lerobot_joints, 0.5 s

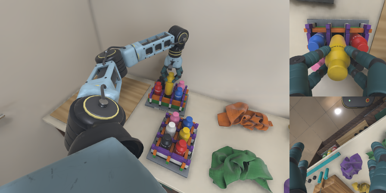R joints -8 126 23 119 -53 83 127, 379 -284 1230, 0 0 -100, 0 100 0, 112, tips 19 -66 131, 19 66 131, -19 66 131, -19 -66 131. L joints 63 71 -52 76 -102 99 132, 482 510 1092, 0 0 -100, -65 76 0, 22, tips 19 18 130, 19 -19 130, -19 -21 130, -19 21 131. Torso joints 818. Base. Head 62 45. Camera 92 73 1521, 33 62 -71, 88 -47 0
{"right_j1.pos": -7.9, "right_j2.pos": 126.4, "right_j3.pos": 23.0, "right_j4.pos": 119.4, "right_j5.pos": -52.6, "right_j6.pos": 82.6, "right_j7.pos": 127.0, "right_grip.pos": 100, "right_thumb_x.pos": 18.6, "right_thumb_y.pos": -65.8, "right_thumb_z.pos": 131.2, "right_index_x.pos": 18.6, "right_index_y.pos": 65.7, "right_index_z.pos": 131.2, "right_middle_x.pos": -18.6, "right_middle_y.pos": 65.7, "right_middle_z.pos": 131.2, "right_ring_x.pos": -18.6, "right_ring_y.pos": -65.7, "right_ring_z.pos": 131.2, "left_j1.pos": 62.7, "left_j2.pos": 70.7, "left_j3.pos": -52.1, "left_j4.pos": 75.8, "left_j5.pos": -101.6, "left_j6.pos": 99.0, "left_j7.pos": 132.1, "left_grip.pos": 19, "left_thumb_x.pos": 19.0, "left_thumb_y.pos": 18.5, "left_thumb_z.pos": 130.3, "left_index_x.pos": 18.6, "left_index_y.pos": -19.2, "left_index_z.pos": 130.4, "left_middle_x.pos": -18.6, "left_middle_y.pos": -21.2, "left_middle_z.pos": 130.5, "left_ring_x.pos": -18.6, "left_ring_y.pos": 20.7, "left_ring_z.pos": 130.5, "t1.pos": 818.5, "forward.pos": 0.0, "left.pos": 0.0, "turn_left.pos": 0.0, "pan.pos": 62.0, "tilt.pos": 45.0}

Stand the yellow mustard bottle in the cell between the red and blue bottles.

{"right_j1.pos": -7.9, "right_j2.pos": 126.3, "right_j3.pos": 23.0, "right_j4.pos": 119.4, "right_j5.pos": -52.6, "right_j6.pos": 82.6, "right_j7.pos": 127.0, "right_grip.pos": 100, "right_thumb_x.pos": 18.6, "right_thumb_y.pos": -65.8, "right_thumb_z.pos": 131.2, "right_index_x.pos": 18.6, "right_index_y.pos": 65.7, "right_index_z.pos": 131.2, "right_middle_x.pos": -18.6, "right_middle_y.pos": 65.7, "right_middle_z.pos": 131.2, "right_ring_x.pos": -18.6, "right_ring_y.pos": -65.7, "right_ring_z.pos": 131.2, "left_j1.pos": 55.8, "left_j2.pos": 70.3, "left_j3.pos": -54.1, "left_j4.pos": 74.9, "left_j5.pos": -101.6, "left_j6.pos": 90.1, "left_j7.pos": 131.9, "left_grip.pos": 6, "left_thumb_x.pos": 18.0, "left_thumb_y.pos": 6.4, "left_thumb_z.pos": 126.2, "left_index_x.pos": 20.6, "left_index_y.pos": 0.8, "left_index_z.pos": 122.4, "left_middle_x.pos": -16.6, "left_middle_y.pos": 0.8, "left_middle_z.pos": 121.4, "left_ring_x.pos": -16.6, "left_ring_y.pos": -1.3, "left_ring_z.pos": 121.5, "t1.pos": 818.5, "forward.pos": -0.1, "left.pos": 0.1, "turn_left.pos": 0.0, "pan.pos": 61.9, "tilt.pos": 44.9}
